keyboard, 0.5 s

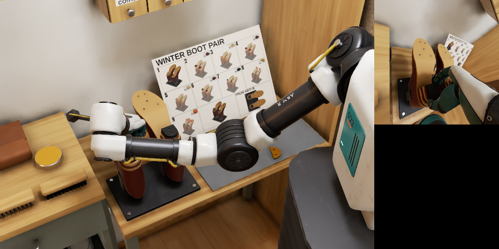R -207 932 928, 0 100 0, 26 0 97, 47, tips 14 15 124, 24 77 125, 6 77 125, -10 41 61, -21 40 55. Base. Camera 1912, -3 68 73, 100 4 0

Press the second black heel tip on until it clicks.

> d1 r11 s1 ring 0 0 1 little 0 0 3
